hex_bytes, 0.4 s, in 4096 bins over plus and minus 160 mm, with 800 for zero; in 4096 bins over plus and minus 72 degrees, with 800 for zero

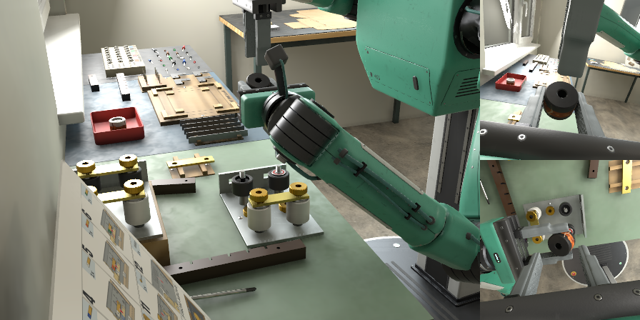R 21 212 871, 0 100 0, -28 0 96, 50. L 21 270 876, -27 -2 96, 96 0 27, 39. Base. Camera 504, -1 42 91, 100 3 0

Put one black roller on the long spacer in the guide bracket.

8018088008008008008B37FB7FB80D800800800BC7800800800
